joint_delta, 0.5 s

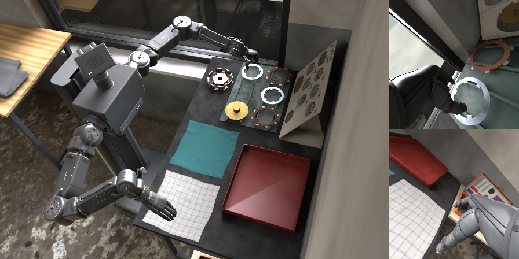R joints 38 78 -22 126 68 -81 40, 460 -332 173, 0 0 -100, 100 0 0, 81, tips 13 -10 103, 18 89 104, 3 90 105, -11 90 102, -24 88 86. L joints 73 81 -79 92 50 -77 83, 487 569 71, 0 0 -100, -41 -91 0, 33, tips 12 -8 105, 12 -70 106, 5 -37 63, -8 -34 56, -18 -33 50. Torso joints 637. Base. Camera 949 -679 1422, -35 47 -81, 90 42 -14

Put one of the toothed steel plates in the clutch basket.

R500499500500500499500500 L479493490489488524518501i500500500m500499500r500500500l500500500 B500500500
